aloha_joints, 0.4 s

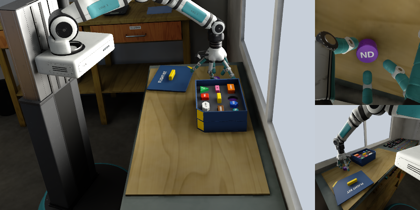R joints -38 67 62 0 52 -42, 597 423 859, 0 0 -100, 17 98 0, 58, tips 0 -37 146, 113 -37 129, 22 30 147, -22 30 147, -113 -37 129. Torso joints 761. Base. Camera 1029 -1208 1708, -37 78 -52, 92 38 -8
[-0.665, 1.162, 1.076, 0.004, 0.900, -0.734, 0.37, 0.000, -0.037, 0.146, 0.113, -0.037, 0.129, 0.022, 0.030, 0.147, -0.022, 0.030, 0.147, -0.113, -0.037, 0.129, 0.761, 0.000, 0.000, 0.000]

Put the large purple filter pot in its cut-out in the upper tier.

[-0.665, 1.162, 1.077, 0.004, 0.900, -0.734, 0.31, 0.000, -0.033, 0.146, 0.097, -0.032, 0.141, 0.019, 0.027, 0.147, -0.019, 0.026, 0.147, -0.092, -0.030, 0.143, 0.761, 0.000, 0.000, 0.000]
